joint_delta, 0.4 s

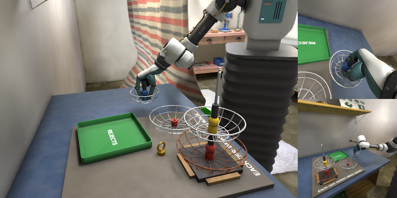R joints -7 37 116 -1 -102 102, 364 -476 954, 18 -1 -98, -3 -100 0, 16, tips 15 30 124, 24 62 126, 5 60 125, -11 43 56, -22 42 51. Torso joints 433. Base. Camera 1127 -208 1290, -87 -29 -40, -31 95 -2

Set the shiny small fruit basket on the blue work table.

R456466426460571565485t502517495i498490497m500494497r500499500l501499501 B500500500
